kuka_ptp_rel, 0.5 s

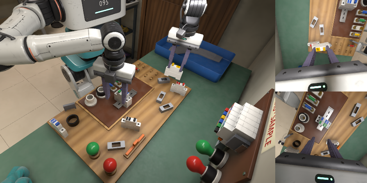R joints 94 44 -86 103 -85 96 -59, 454 -195 140, 0 1 -100, 88 47 0, 56. L joints 117 22 -116 82 -63 80 -17, 512 117 173, 0 0 -100, -93 -36 0, 44. Torso joints 323. Base. Camera 765 -440 613, -43 52 -74, 71 70 8

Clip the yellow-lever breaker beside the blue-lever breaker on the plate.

R: PTP_REL {A1 0.62, A2 7.35, A3 -1.92, A4 -13.45, A5 -1.41, A6 -0.11, A7 -48.72}
L: PTP_REL {A1 -0.90, A2 -11.98, A3 2.04, A4 3.58, A5 0.69, A6 -5.17, A7 6.83}
L: GRIP(34.0)
